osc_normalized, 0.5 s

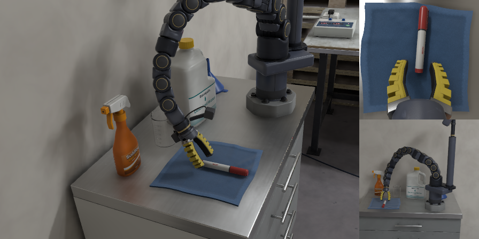R 228 -337 35, 39 38 -84, 70 -72 0, 42. Camera 1040 -616 638, -84 23 -49, 31 95 -9

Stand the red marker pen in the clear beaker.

[0.005, 0.002, -0.056, 0.000, -0.001, 0.007, 0.10]
